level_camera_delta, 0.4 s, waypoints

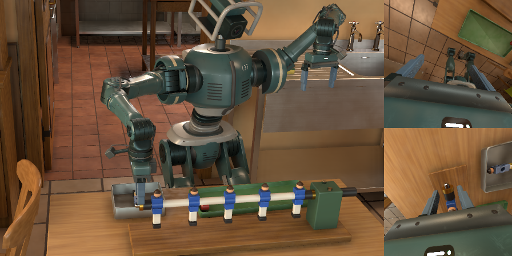R -113 818 1414, 0 100 -1, -19 1 98, 44. L 476 612 1885, 0 100 0, -91 0 -41, 110. Base. Camera 984, 2 39 92, 100 -5 0

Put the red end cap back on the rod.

R534448535500499500500 L500500500 B500500500
